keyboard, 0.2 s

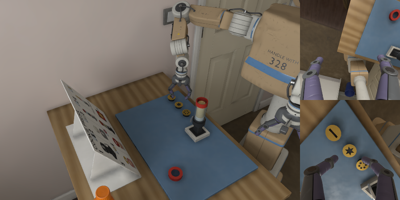R 149 884 1049, 1 100 0, 97 0 -23, 56, tips 0 -37 146, 0 36 146. L 418 650 527, 0 100 0, -76 0 65, 126, tips 0 75 146, 0 -74 147. Base. Camera 978, -1 65 76, 100 2 0

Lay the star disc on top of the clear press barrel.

R> a1 f11 w1
